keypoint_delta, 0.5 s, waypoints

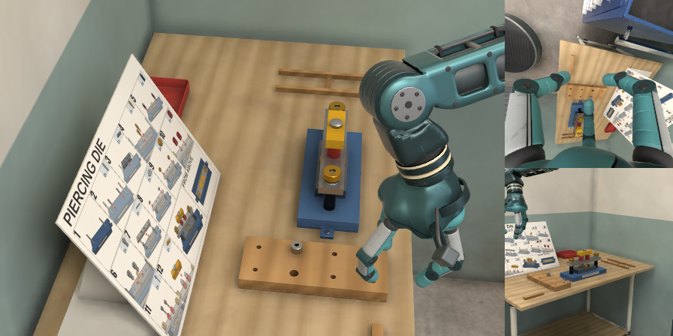R 176 751 688, -19 98 4, -90 -18 40, 55, tips 0 -41 152, 29 17 151, -29 17 151. Base. Camera 1849, 0 66 76, 100 0 0

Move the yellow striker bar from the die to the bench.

R482546518481506522505472589t500498501i509505502m491505502
